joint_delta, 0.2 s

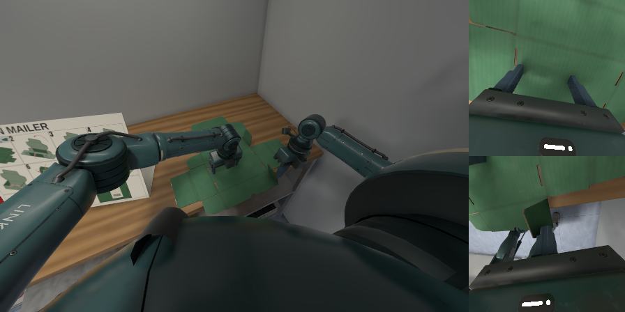R joints 5 53 -12 114 70 -94 22, 351 -294 53, -3 28 -96, 11 -95 -29, 0. L joints 78 -14 -111 58 76 -67 85, 477 -120 16, 22 3 -98, 11 -99 0, 89. Torso joints 442. Base. Head -20 50. Camera 98 -25 546, 61 -22 -77, -34 -94 0

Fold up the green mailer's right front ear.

R528463433522427491553500 L482490491472499508488501 T499 B500500500 E500500
